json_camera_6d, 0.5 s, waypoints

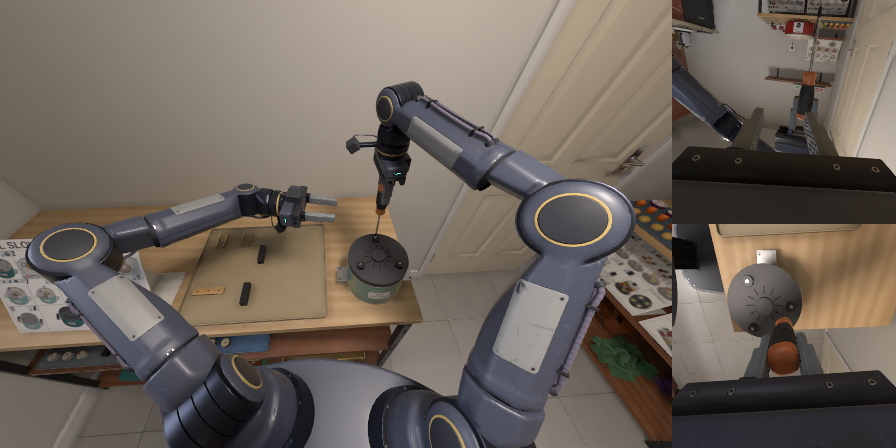R 125 -75 588, 2 68 74, -11 -73 68, 28. L -11 -37 580, 99 12 -4, 11 -73 67, 48. Base. Camera 1592, 0 -68 -74
{"right": {"position": [0.125, -0.075, 0.588], "rotation": [-0.994, 0.092, -0.059, -0.108, -0.730, 0.675], "gripper": 0.028}, "left": {"position": [-0.011, -0.037, 0.580], "rotation": [-0.051, 0.669, 0.741, 0.111, -0.734, 0.670], "gripper": 0.048}, "base": [0.000, 0.000, 0.000]}

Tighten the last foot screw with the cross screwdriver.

{"right": {"position": [0.135, -0.077, 0.613], "rotation": [-0.811, 0.446, -0.378, -0.584, -0.597, 0.550], "gripper": 0.019}, "left": {"position": [-0.012, -0.037, 0.581], "rotation": [-0.050, 0.669, 0.742, 0.110, -0.735, 0.670], "gripper": 0.048}, "base": [0.000, 0.000, 0.000]}
